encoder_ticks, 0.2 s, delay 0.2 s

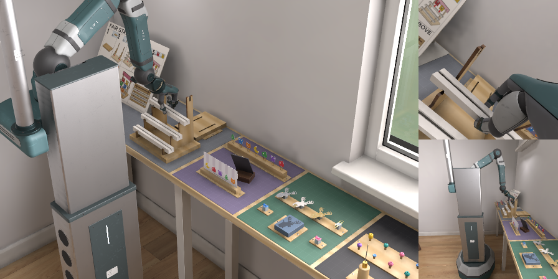R joints 88 51 123 -33 4, 97 -484 969, 4 -4 -100, -1 -100 4, 12, tips 16 27 125, 15 63 126, 7 45 63. Torso joints 850. Base. Camera -1668 870 2245, 63 -56 -54, -67 -75 -1
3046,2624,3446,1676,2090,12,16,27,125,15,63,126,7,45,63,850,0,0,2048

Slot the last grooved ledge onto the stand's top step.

3046,2642,3440,1664,2090,0,17,39,122,16,52,123,7,45,63,850,0,0,2048
